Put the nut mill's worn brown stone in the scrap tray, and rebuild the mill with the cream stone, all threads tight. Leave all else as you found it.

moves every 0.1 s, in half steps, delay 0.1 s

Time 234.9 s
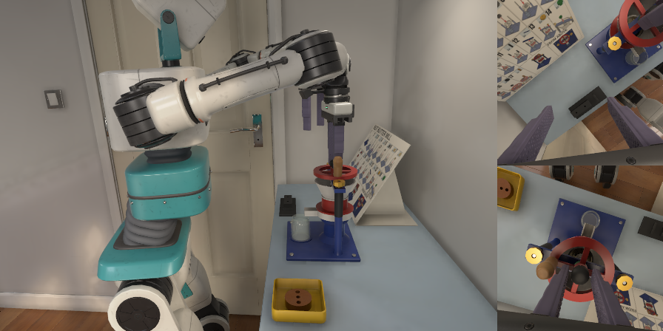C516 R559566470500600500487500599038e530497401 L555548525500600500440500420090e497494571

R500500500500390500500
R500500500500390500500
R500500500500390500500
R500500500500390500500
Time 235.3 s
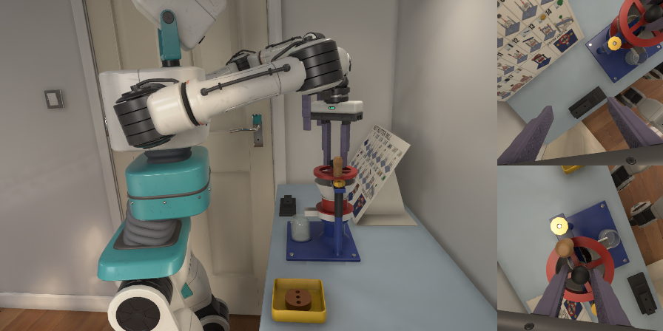C516 R559566470500600500418500557038e531500401 L555548525500600500440500420090e497494571

R500500500500388500500
R500500500500388500500
R500500500500390500500
R500502500498390501500e500504500
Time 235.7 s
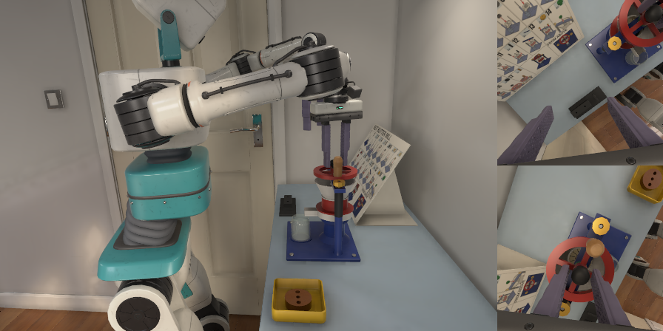C516 R559566470500600500403501477038e531502400 L555548525500600500440500420090e497494571

R500500500498390501500
R500500500501390502500
R500500500501390502500
R500500500500390500500
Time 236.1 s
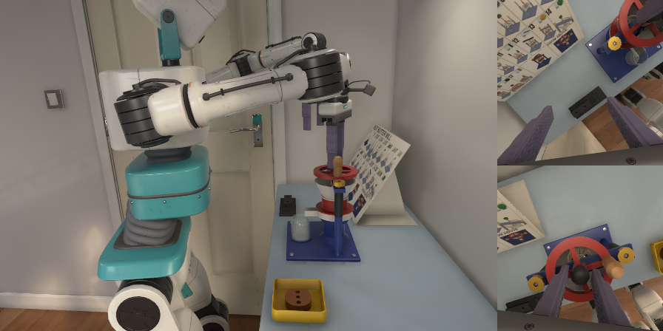C516 R559566470500600500452500412038e532504400 L555548525500600500440500420090e497493571

R501500502500390500500
R500500500500390500500
R500500500500390500500
R500500500500390500500
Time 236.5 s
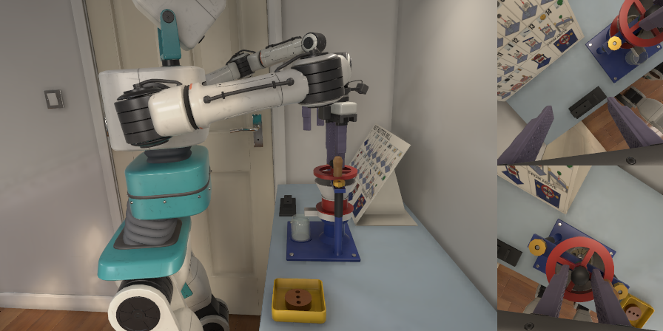C516 R559566470500600500533500406038e532505400 L555548525500600500440500420090e497494571

R500500500500398500500
R500500500500436500500
hold
R500502500500496500500
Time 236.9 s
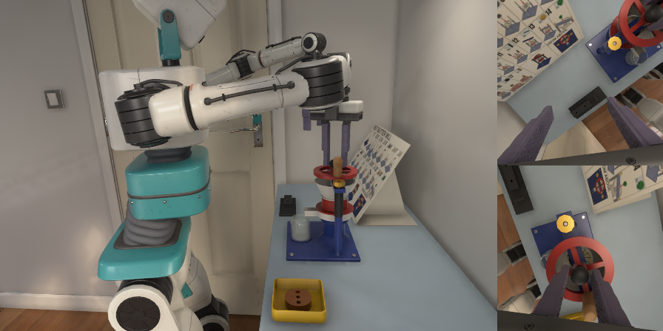C516 R559566470500600500586500448038e532506401 L555548525500600500440500420090e497494571

R500502500500500500462
R500500500
hold
hold
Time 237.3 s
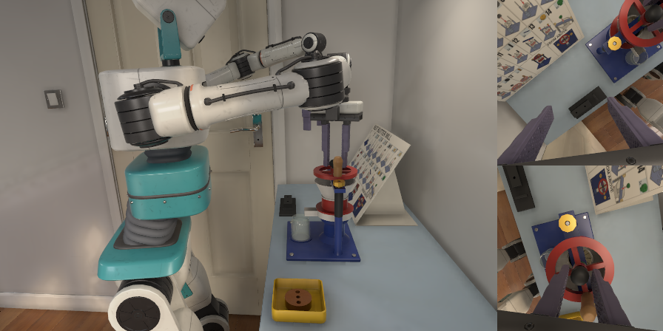C516 R559566470500600500586500450038e532507401 L555548525500600500440500420090e497494571

hold
hold
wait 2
R502500499500544500500
R502500499500588500500
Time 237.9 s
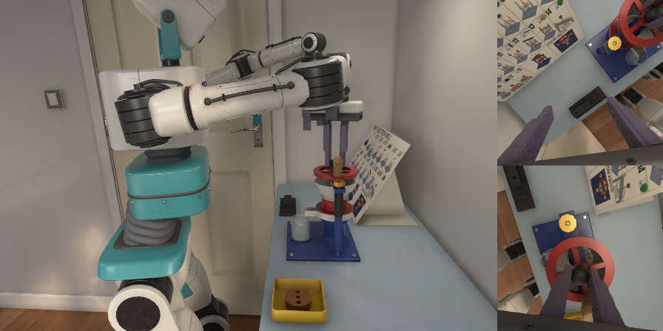C516 R559566470500600500584500446028e532506401 L555548525500600500440500420090e497493571

R502500499499602498500
R500500500499602498500e499488503
R500500500500602500500
R500500500500604500500
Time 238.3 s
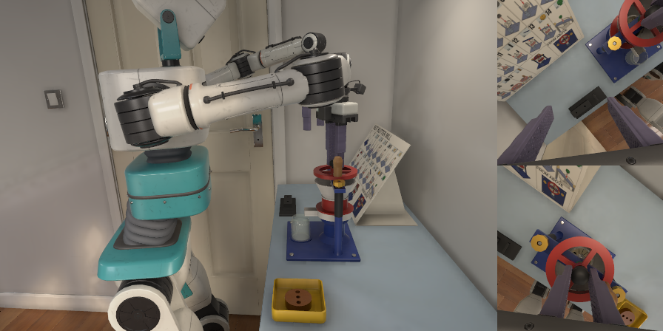C516 R559566470500600500523500403028e532505400 L555548525500600500440500420090e497494571

R500500500498604501500
R500500500498602501500
R500500500500602500500
R500500500500604500500
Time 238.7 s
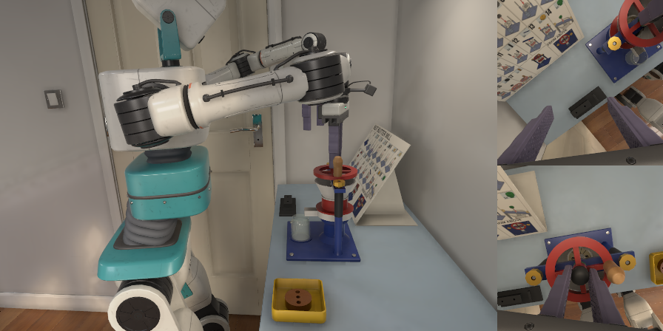C516 R559566470500600500456500410028e532504400 L555548525500600500440500420090e497494571

R500500500498604501500
R500500500500604500500
R501500502500602500500e496482502
R501500502500602500500
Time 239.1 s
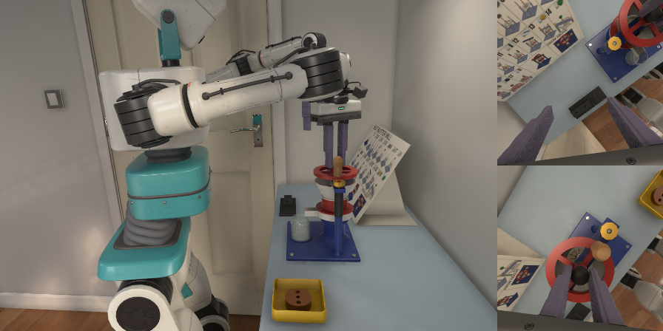C516 R559566470500600500403500477028e531503400 L555548525500600500440500420090e497494571

R501500502500604500500
R503500501500604500500
R503500501500604500500
R503500501499604498500
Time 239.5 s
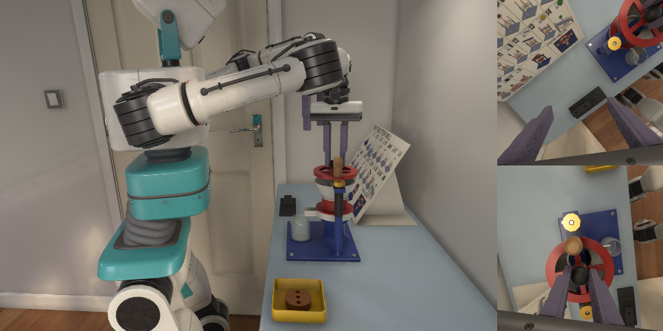C516 R559566470500600500410500544028e531500401 L555548525500600500440500420090e497494571

R503500501499604498500
R502500499500606500500
R500500500500608500500
R499500498500598500500
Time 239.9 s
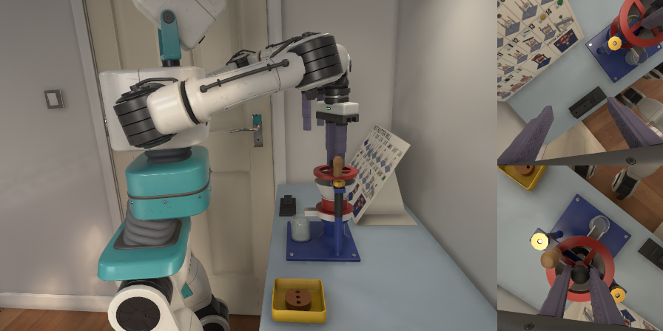C516 R559566470500600501476499597029e530498401 L555548525500600500440500420090e497494571

R498500501500560500500
R500500500500524500500
hold
hold
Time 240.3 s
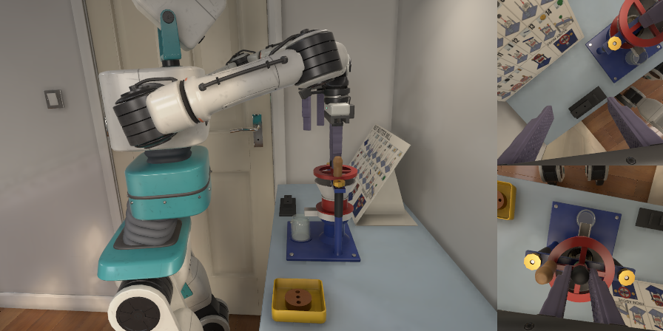C516 R559566470500600501511499599029e530496401 L555548525500600500440500420090e497494571

R500500500500504500514
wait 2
R500496500
R500478500
R499456498
R500440489498504501500
